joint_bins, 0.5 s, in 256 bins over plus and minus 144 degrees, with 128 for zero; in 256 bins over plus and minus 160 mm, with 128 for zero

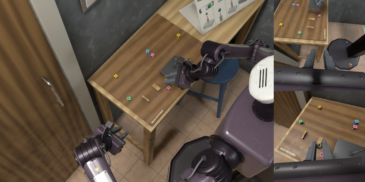R joints 27 34 -37 134 -83 -61 -65, 431 -47 110, 63 32 -71, 45 -89 0, 15. L joints 51 83 -44 108 -77 39 30, 413 268 171, 0 -71 -70, -100 1 0, 22. Torso joints 692. Base. Camera 110 508 1361, 28 -31 -91, -77 -64 -2

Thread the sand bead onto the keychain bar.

164 138 98 130 127 138 161 26 128 128 128 128 128 128 128 52 129 128 128 128
